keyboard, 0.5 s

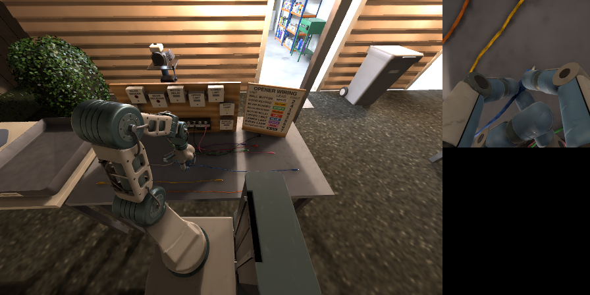R -181 657 456, 1 100 -1, 5 1 100, 2, tips 0 -9 157, 23 0 157, 0 12 156, 24 0 99. Base. Head -90 48. Camera 727, 0 74 67, 100 0 0

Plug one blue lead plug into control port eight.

> d6 r53 w37 i4 e24 j12 x2
